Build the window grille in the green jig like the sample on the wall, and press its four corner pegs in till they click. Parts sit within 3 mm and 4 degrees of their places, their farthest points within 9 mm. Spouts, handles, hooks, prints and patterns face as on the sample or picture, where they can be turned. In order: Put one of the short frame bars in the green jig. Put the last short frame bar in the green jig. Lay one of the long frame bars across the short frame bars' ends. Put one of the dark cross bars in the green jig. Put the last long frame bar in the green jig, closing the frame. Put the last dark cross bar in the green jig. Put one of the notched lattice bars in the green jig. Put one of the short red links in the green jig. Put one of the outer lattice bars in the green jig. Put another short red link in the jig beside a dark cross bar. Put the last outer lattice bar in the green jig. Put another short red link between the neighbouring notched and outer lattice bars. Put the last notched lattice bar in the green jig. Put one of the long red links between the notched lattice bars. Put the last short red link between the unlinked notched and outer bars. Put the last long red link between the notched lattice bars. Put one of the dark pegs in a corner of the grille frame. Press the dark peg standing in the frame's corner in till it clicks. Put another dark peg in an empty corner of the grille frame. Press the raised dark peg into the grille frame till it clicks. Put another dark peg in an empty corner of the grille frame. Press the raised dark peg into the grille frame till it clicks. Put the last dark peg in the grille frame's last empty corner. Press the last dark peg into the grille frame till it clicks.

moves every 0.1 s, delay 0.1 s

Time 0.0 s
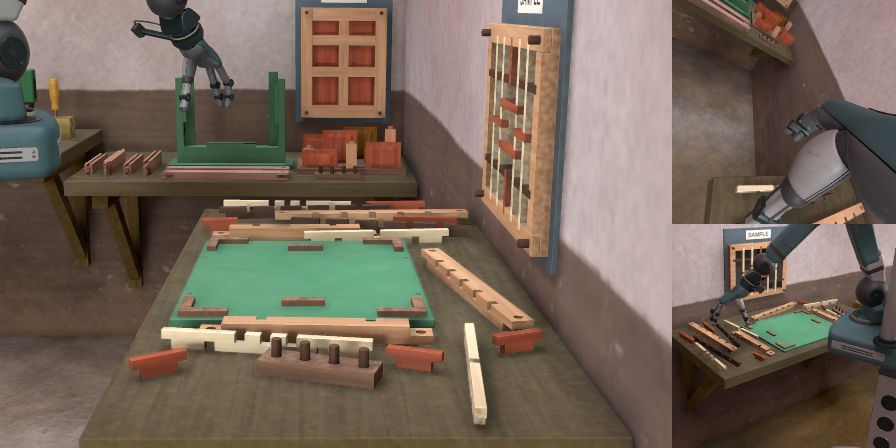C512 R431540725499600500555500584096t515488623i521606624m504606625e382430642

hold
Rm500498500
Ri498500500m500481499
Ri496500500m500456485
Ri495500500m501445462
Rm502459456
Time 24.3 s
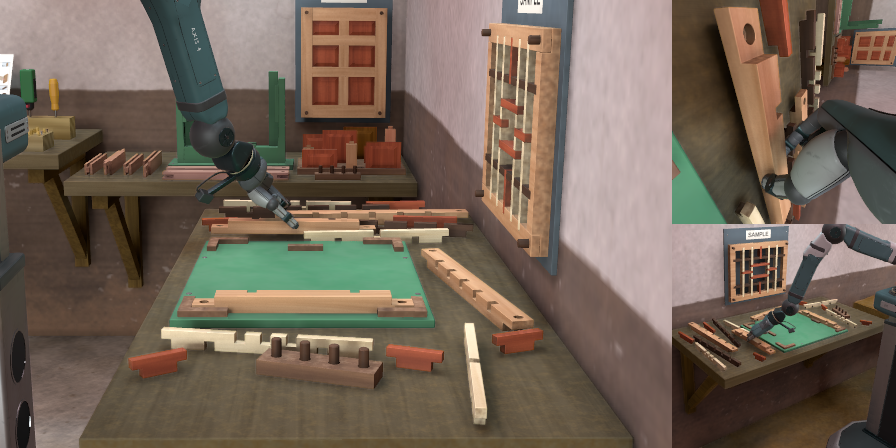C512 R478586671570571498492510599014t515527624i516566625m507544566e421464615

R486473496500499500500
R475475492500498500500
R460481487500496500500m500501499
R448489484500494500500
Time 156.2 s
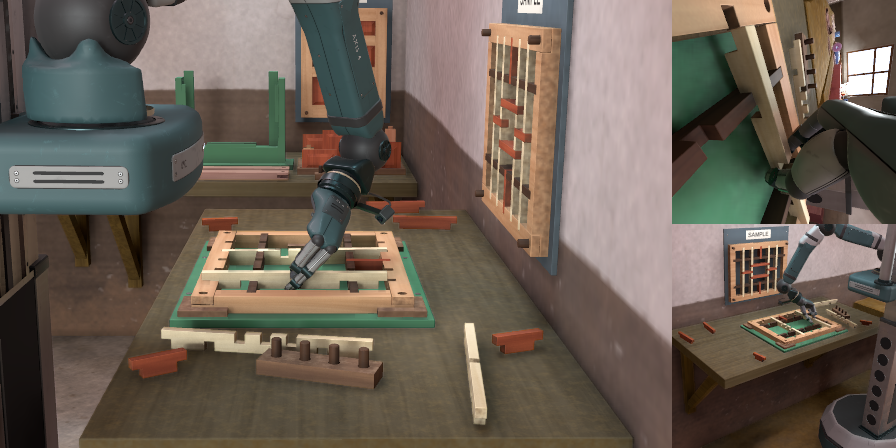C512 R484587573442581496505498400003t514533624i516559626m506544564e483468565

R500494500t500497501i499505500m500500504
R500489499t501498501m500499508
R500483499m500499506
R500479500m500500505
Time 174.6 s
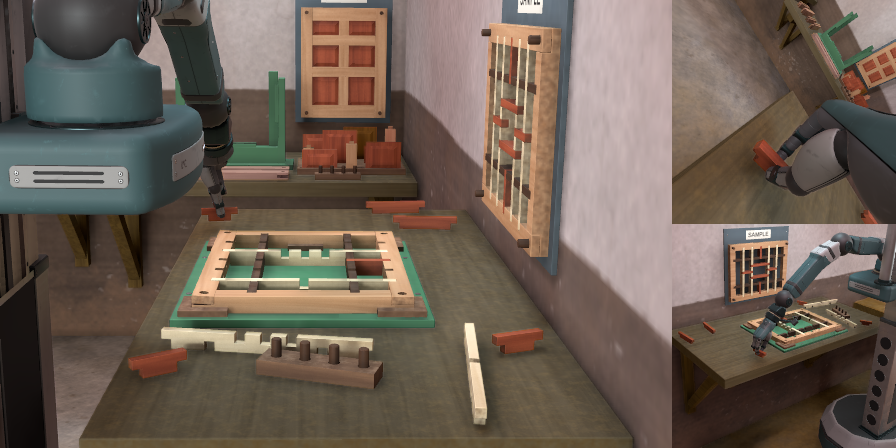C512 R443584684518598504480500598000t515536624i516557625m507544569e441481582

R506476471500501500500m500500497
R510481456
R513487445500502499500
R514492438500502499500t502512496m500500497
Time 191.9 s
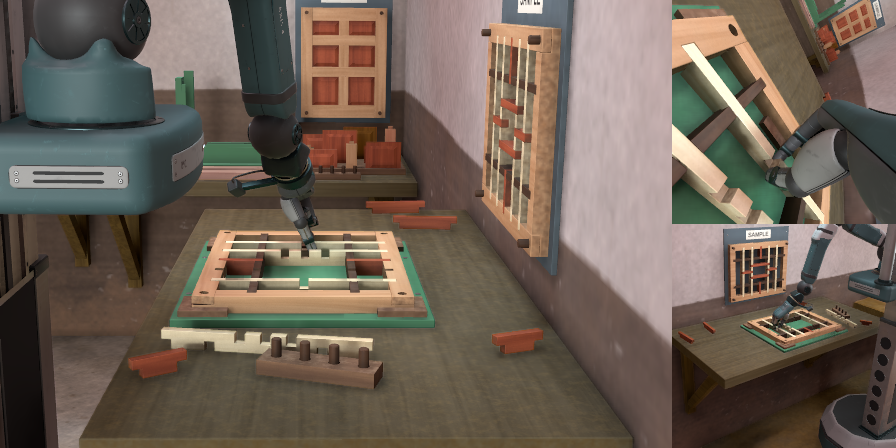C512 R488587628531595503499497600002t515534624i516557625m506545563e465454568

R500497500t500495500i499505500
R500494500t500494500i499507500m500499505
R500491500t500496500m500499504
R501488499i500503500m500499507
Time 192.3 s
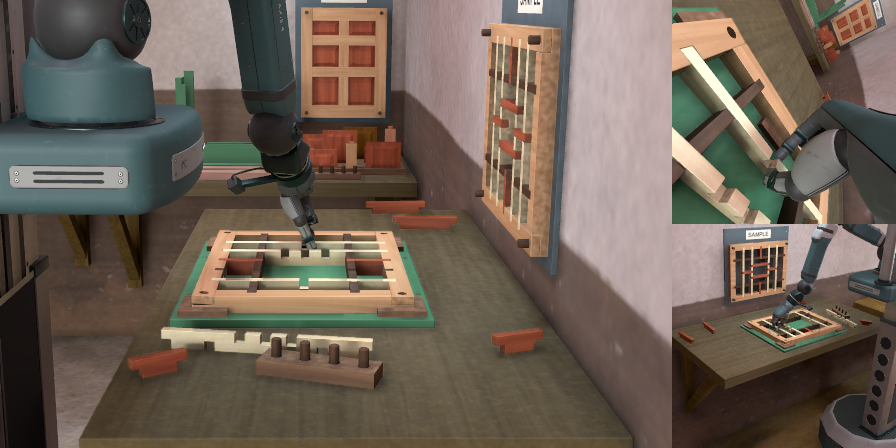C512 R488586628531595503499497600010t515529624i515564625m506544565e464454568

R507483495500502500500m500500504
R515480490500504500500m500501504
R528480481500507500500m500501503
R540484473500510500500m500500502
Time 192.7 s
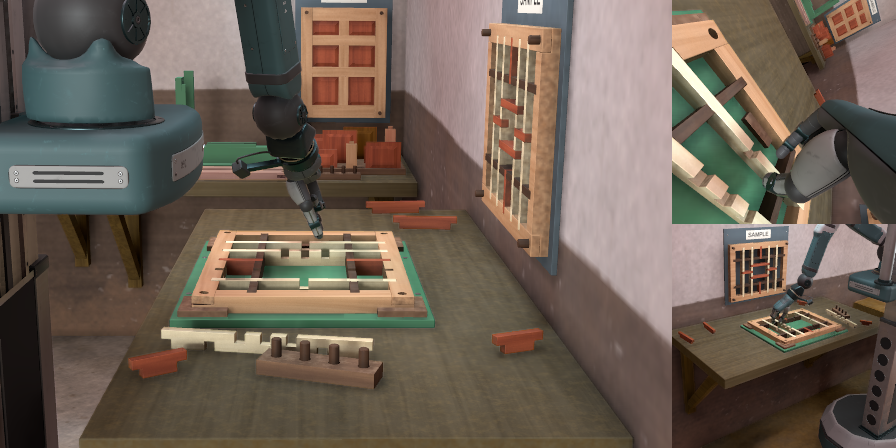C512 R492578625531595502502497600012t515528624i516566625m506544570e465448564

R550490466500512500500m500500502
R556495463500514500500
R559499461500515500500m500500502
R559502460500514500500
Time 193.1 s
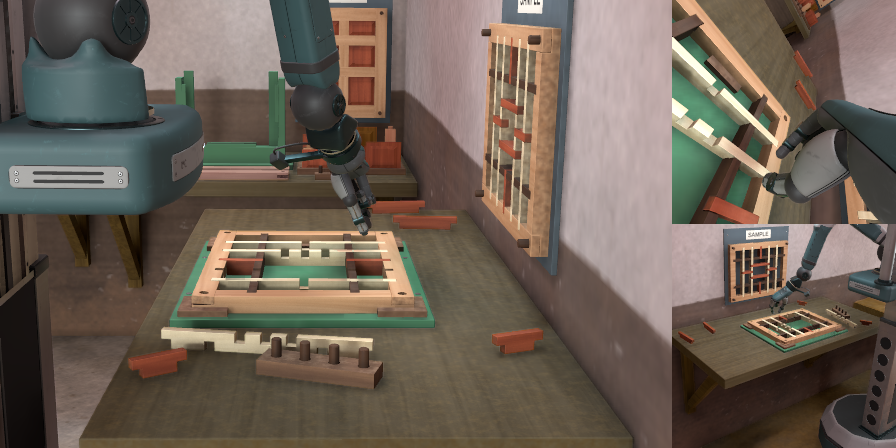C512 R513575612531595497521497598012t515528624i516565625m506544573e473444556

R555504462500513499500m500499501
R549505466500512500500
R537504475500509500500
R524503483499505500500
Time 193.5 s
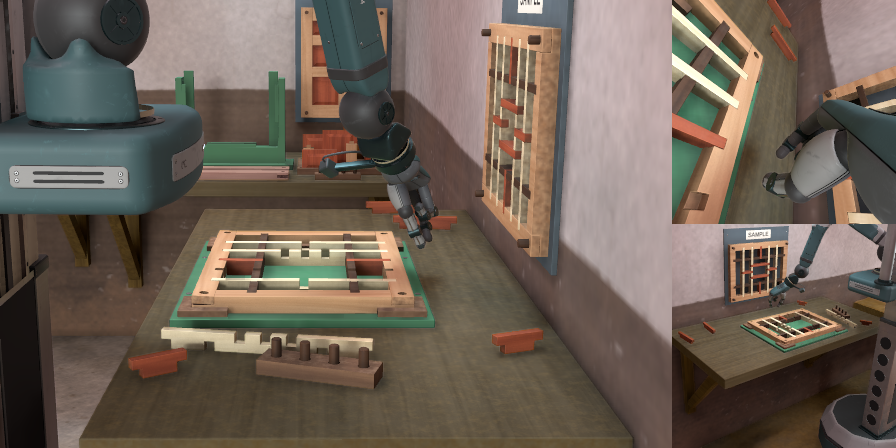C512 R534576598529595491538497592012t515528624i516565625m507543574e485445549

R512502490499502499500
hold
hold
R501499500
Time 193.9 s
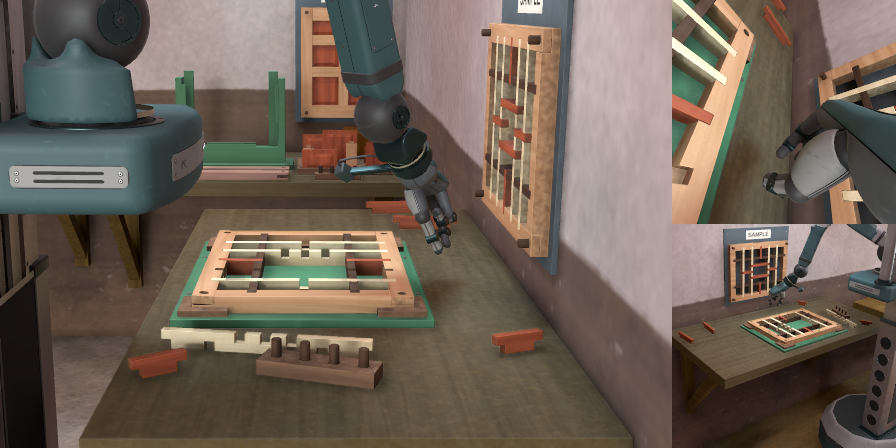C512 R538577595530595490541497591012t515528624i516565625m507543574e488447547

hold
B494500500
B484500500
B472500499
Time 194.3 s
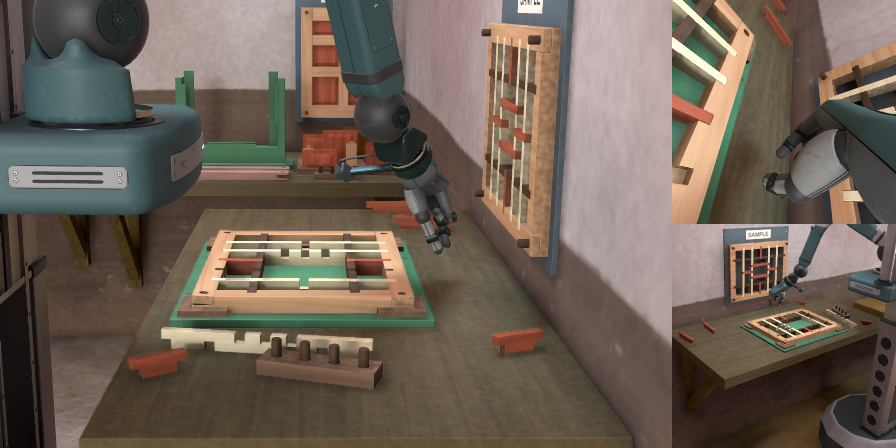C512 R538577595529595490541497591012t515528624i516565625m507543574e487446547

B461500499
B451500499
B443500499
B437500499
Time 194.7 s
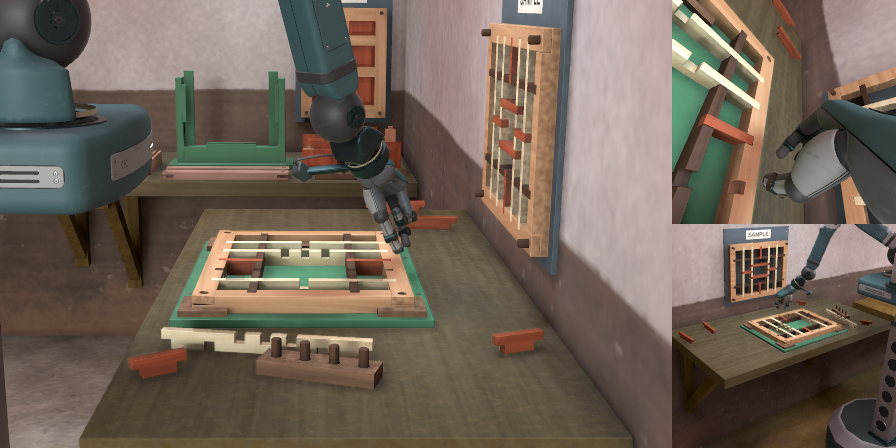C512 R520577594530595490541497591012t515528624i516565625m507543574e472446547

B433500499
B431500500
B432500500
B434500500
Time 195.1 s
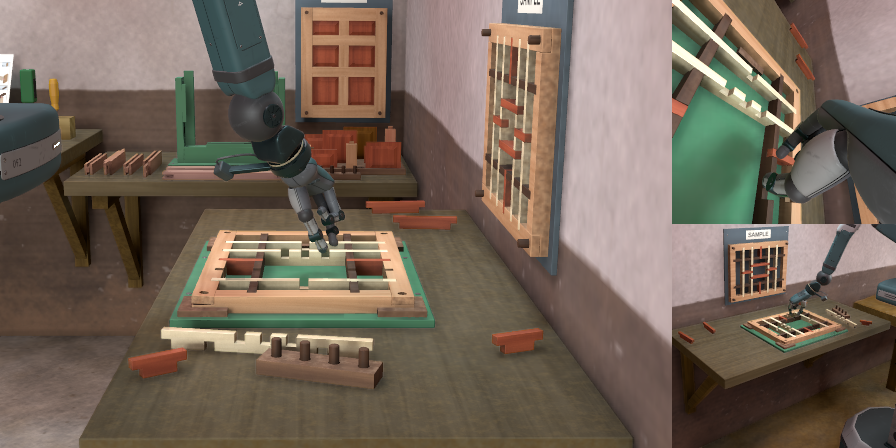C512 R492577594530595490541497591012t515528624i516565625m507543574e445446546

B439500499
B445500500
B453500500
B463500500
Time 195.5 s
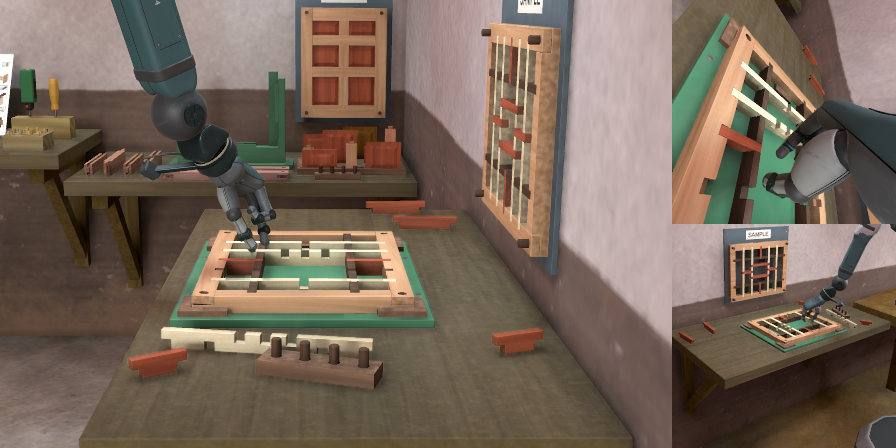C512 R467577594530595489541497591012t515528624i516565625m507543574e419446546

B474500500
R501501500 B486500500
hold
hold
